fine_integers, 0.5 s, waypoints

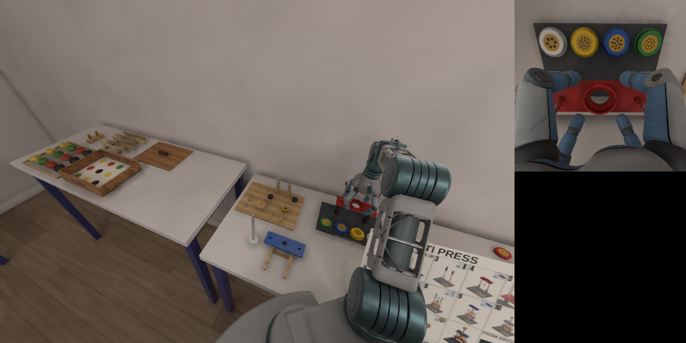R 346 -495 120, 0 0 -100, 100 -4 0, 87, tips 0 -53 157, 53 0 158, 0 53 157, -52 0 157. Base. Camera 17 128 762, 70 -32 -64, -41 -91 0
34628,-49535,12000,22617,21773,44,8656,0,-5302,15716,5251,0,15756,0,5253,15749,-5186,0,15736,0,0,0

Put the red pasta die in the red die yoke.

34628,-49535,15500,22698,21678,-29,8903,0,-5433,15716,5352,0,15756,0,5353,15749,-5409,0,15743,28,0,3
